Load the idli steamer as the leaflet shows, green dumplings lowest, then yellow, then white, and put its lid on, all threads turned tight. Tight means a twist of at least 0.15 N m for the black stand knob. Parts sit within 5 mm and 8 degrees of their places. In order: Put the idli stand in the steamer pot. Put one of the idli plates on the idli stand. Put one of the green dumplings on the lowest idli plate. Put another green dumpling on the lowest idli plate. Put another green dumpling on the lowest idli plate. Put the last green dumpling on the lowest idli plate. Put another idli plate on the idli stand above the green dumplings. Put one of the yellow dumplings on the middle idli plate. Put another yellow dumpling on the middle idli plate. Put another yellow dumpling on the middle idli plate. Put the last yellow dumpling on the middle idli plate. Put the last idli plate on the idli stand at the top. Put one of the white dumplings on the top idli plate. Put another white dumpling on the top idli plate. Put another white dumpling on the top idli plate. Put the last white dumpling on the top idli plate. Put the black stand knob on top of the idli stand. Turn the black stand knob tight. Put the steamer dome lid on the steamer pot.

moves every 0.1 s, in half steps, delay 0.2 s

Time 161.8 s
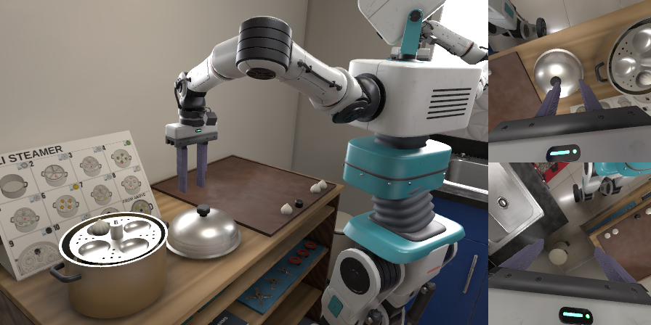C520 R653543583500600500402500479128e718510567 L477595464500600500426499433046e508504401

L597528573500532500500
L597530573501532497500
L597532575501530497500
L597534575501530497500e449646587
L597536573502528499500
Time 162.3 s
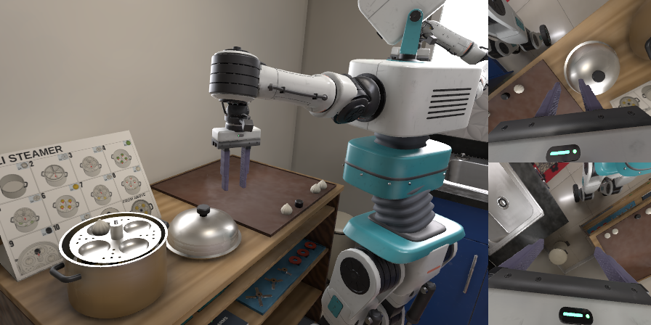C520 R653543583500600500402500479128e718510567 L507604487500600499408500461046e493526414

L597536573500526500500
L597540573500524500500
L594544571502522499500
L585548564501518497500e524564606
L571548552499514498500e523540585
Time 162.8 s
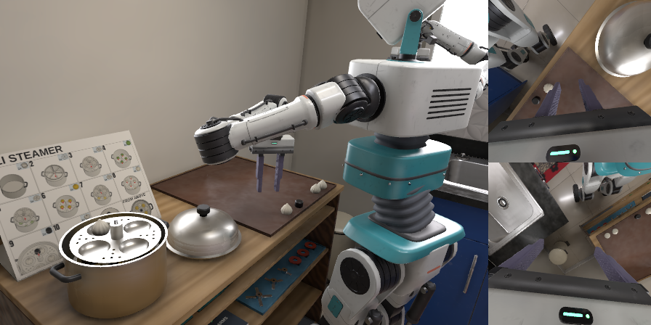C520 R653543583500600500402500479128e718510567 L530613505499600500402499483046e491563447

L548542534502508499500e521530550
L525534517
L510520505
hold
hold
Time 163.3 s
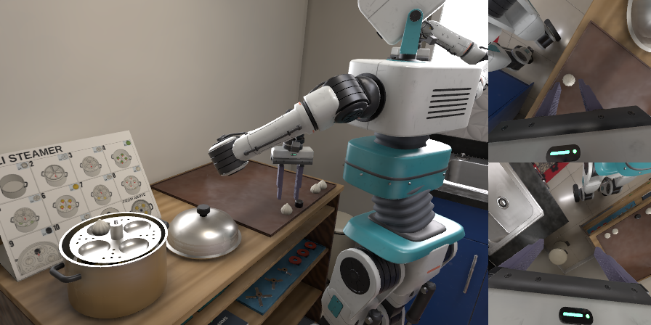C520 R653543583500600500402500479128e718510567 L544625515500600500400500491046e495571460

hold
L498522501
L498544501
L498548501
L500540500
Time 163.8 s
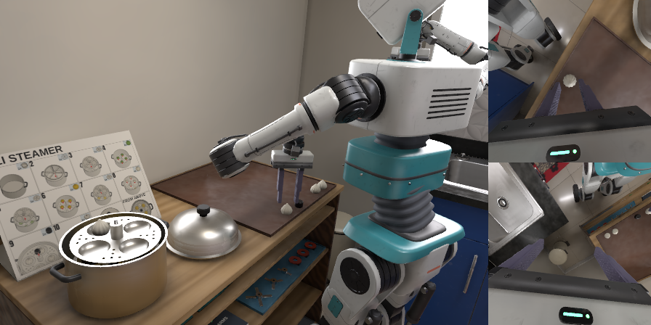C520 R653543583500600500402500479128e718510567 L544631515500600500400500491046e496572458

L500524500
hold
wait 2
L500500500500500500497
L500500500500500500496
hold
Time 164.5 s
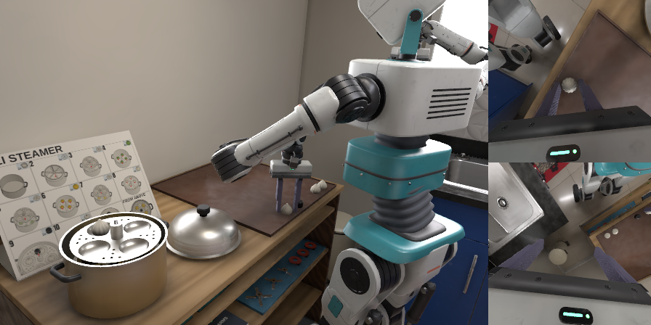C520 R653543583500600500402500479128e718510567 L544635516500600500400500491046e497573457

hold
hold
L500500500500500500497
hold
L500500500500500500497
hold
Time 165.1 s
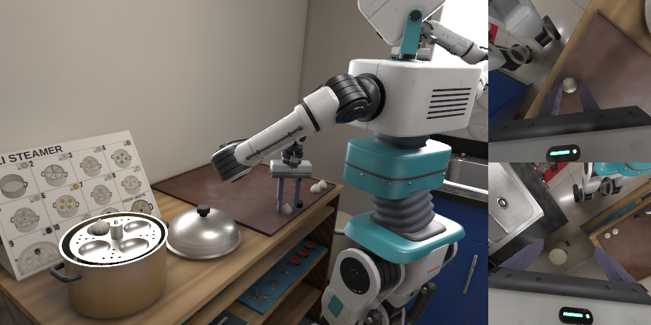C520 R653543583500600500402500479128e718510567 L544635516500600500400500491039e497573457

hold
L500490500500500500497
L500474500
L492460494
L478452484
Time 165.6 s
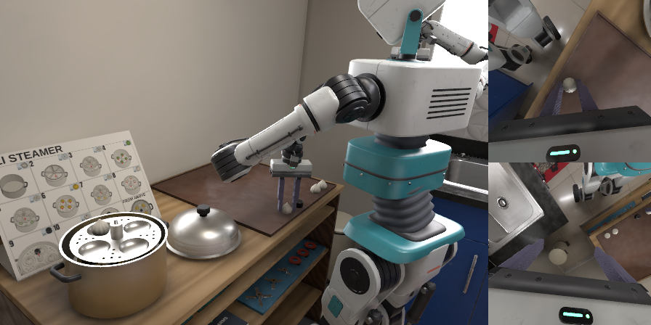C520 R653543583500600500402500479128e718510567 L544633515500600500400500491035e496573458

L457448468498496501497
L434448451498492501496
L415450438500486500508
L409454432499484498508
L409456432499482498500
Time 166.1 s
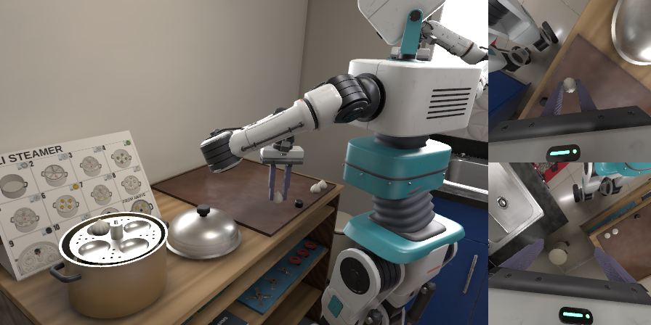C520 R653543583500600500402500479128e718510567 L527617503500600501401500483032e489558442

L407456432498480501500
L407458430499478503500
L404460429499476503500
L403460427498476501500
L406460429500474500500e556408441
